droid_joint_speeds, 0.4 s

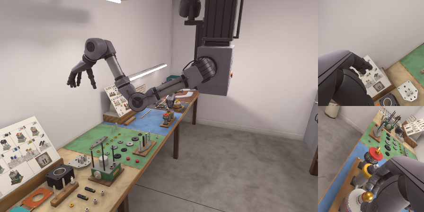R joints 23 41 57 73 -94 -103, 432 -514 948, 2 0 -100, 13 99 0, 23, tips 15 28 124, 22 66 126, 5 66 125, -11 40 66, -27 38 60. L joints 56 26 95 27 -114 3, 593 424 1370, 0 0 -100, -100 0 0, 96, tips 15 12 123, 26 -105 124, 5 -106 125, -16 -106 122, -40 -102 103. Torso joints 789. Base. Camera -124 1181 1618, 35 -87 -35, -93 -38 0

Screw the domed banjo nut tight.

[0.61, -0.27, -0.83, -0.83, -0.42, -1.19, 0.87, 0.001, 0.014, 0.000, -0.001, -0.016, 0.000, 0.000, -0.013, 0.000, 0.000, 0.000, 0.000, 0.000, 0.000, 0.000, 0.00, 0.00, 0.00, 0.00, 0.00, 0.00, 0.00, 0.000, 0.000, 0.000, 0.000, 0.000, 0.000, 0.000, 0.000, 0.000, 0.000, 0.000, 0.000, 0.000, 0.000, 0.000, 0.000, 0.000, 0.000, 0.000]
